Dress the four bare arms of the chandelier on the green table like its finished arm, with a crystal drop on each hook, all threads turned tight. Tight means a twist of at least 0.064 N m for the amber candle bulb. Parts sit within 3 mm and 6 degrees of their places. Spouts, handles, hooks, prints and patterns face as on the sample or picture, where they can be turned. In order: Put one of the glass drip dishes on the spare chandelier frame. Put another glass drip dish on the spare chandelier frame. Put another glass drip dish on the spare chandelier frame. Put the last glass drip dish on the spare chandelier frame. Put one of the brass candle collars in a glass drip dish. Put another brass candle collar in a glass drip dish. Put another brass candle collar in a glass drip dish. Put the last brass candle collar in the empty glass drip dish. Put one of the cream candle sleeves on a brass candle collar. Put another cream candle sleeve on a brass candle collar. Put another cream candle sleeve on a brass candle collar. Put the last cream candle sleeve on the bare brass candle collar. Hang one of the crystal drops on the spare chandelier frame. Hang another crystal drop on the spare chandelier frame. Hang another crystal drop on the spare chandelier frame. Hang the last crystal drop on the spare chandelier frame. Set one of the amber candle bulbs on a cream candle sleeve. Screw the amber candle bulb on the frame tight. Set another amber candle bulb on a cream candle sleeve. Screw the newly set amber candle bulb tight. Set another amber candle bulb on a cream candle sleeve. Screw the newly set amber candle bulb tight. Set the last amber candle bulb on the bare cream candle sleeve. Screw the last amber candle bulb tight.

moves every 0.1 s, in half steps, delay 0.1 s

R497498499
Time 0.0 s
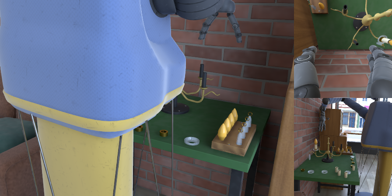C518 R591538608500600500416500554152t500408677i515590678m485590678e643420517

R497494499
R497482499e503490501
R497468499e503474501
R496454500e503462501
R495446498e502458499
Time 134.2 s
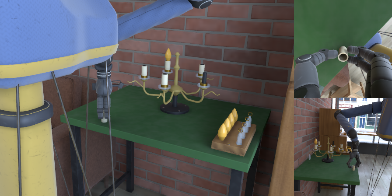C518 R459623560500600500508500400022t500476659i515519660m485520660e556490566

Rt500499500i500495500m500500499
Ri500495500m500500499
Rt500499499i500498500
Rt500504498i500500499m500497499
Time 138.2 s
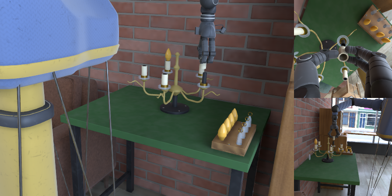C518 R568563576500600500509500400016t500478659i515514660m485518660e615435489

R512518500492500502500
R506520499
R502520499498500501500
R499520498
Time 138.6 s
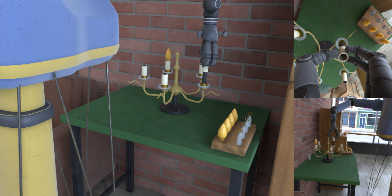C518 R571567576498600496509496400016t500478659i515514660m485518660e615437491

R497528499
R497538499
R496542500t500504499m500492495e500524512
R497538499
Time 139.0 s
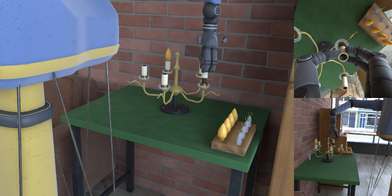C518 R571575576498600495509495400016t500478659i515514660m485518660e615441493

R497526499
R496514498
hold
R497498499
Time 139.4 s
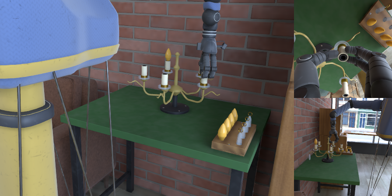C518 R571580576498600495509496400016t500478659i515514660m485518660e615444495

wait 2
Rt500504499i500498499m500493496
Rt500499504i500506506m500501505
Rt500475518i500531519m500525518
Rt500450521i500552523m500553522
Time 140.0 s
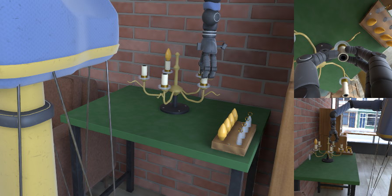C518 R571580576498600496509496400017t500477660i515514661m485518661e615444494

Rt500441512i500565511m500566511
Rt500454500i500545500m500548500
Rt500477497
Rt500490498i500512497m500509498
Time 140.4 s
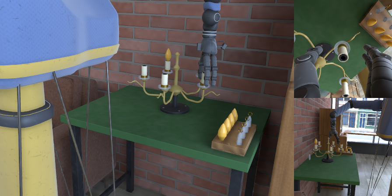C518 R571580576498600496509496400140t500418679i515579681m485582680e615444495

hold
R497496499t500503499i500497499m500496500
R497484499t500511500i500489500m500488500
R497470499t500511499i500489499
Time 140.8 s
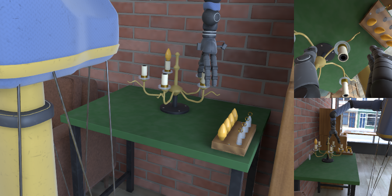C518 R571580576498600496509496400152t500410677i515589678m485589679e615444494

R496452500t500510499i500490499m500490499
R499444498t500508499i500489499m500490499
R509452492500498500500t500507500i500488500m500489500
R523472484500494500500t500506500i500487500m500489500e507484471
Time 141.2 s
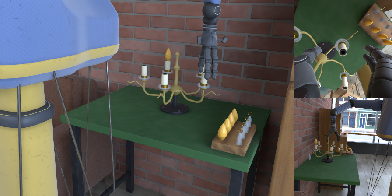C518 R571571576498600496509496400128t500423677i515573678m485574678e616440492

R542496476500492500500t500506500i500487500m500488500e507496468
R557512470500488500500t500507500i500487500m500488500e511506459
R568524462500486500500t500508500i500487500m500488500e516518447
R575528458502486499500t500509500i500487500m500488500e517518440
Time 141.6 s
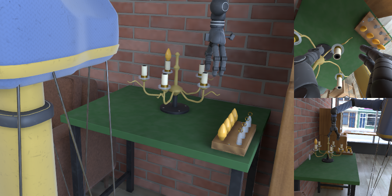C518 R580570572498600496515496401105t500431677i515558678m485560678e617438485

R572532448502484499500t500509500i500488500m500488500e516522436
R564532443502484499500t500509500i500488500m500488500e514518435
R553534435503484498500t500510500i500488500m500488500e514526428
R545534429503484498500t500510500i500488500m500488500e515548413
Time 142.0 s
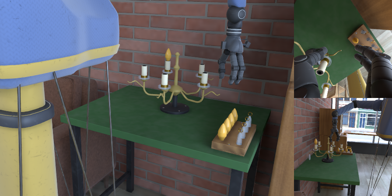C518 R595577562498600497526497403080t500442677i515543678m485546678e621441471

R533534420502484499500t500511500i500490500m500488500e513548405
R522536414502484499500t500512500i500495500m500495500e506542414
R513532412502484499500t500512500i500497500m500495500e503548404
R504532413502484499500t500512500m500497500e500546406
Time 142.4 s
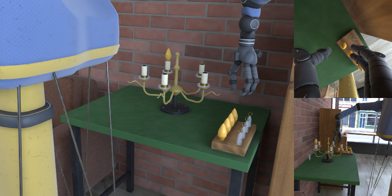C518 R604585545499600498537499407054t500455677i515531678m485533678e623449453

R503532420502484499500t500501500m500498500e497532417
R501528433502484499500t500503499i500496500m500495499
R499530450501488497500t500501500i500501500m500499500
R498528469502490499500t500505500i500499500m500498500
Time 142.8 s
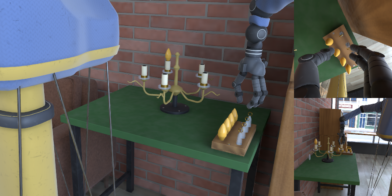C518 R605592528500600500548500412044t500463677i515529678m485530678e623456435

R500522484500492500500t500502500i500501500m500501500
R499516494i500499500m500499500
Rt500504499i500497499m500497499
Rt500501500i500499500m500499500
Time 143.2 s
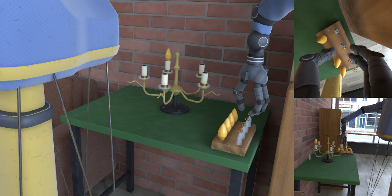C518 R605598524500600500553500415040t500466676i515529678m485529678e622458432

Rt500504499i500498499m500498499
Rt500501501i500502501m500502501
R497500499t500503501i500497501m500497501
R497512499t500503501i500497501m500497501
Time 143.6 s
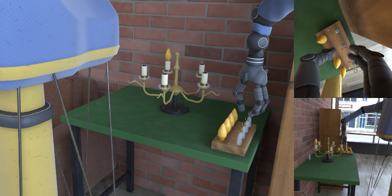C518 R605598524500600500553500415035t500470676i515527677m485527677e622458432

R497526499t500505500i500495500m500495500
R497534499t500506500i500494500m500494500
R497536499t500506500i500495500m500494500e499536498
R496536498502502499500t500505500i500495500m500494500e498536497
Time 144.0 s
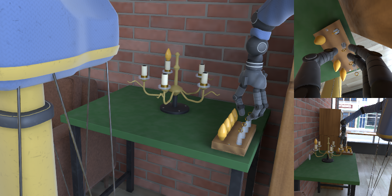C518 R605603524500600500553500415026t500474677i515523678m485523678e622461434

R496534498t500506500i500495500m500494500e499524503
R497530499t500505500i500495500m500494500e500516512
R497526499t500505500i500495500m500494500
R498516501t500505500i500495500m500494500
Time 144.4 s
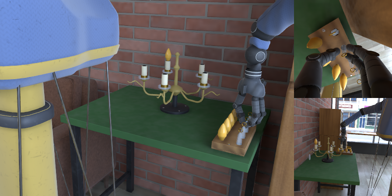C518 R605611524500600500552500415013t500481677i515517678m485516678e622466435

R497508499500500500500t500505500i500495500m500494500
R497502499t500505500i500494500m500494500
Rt500500499i500498500m500499500
Rt500503498i500498498m500497498
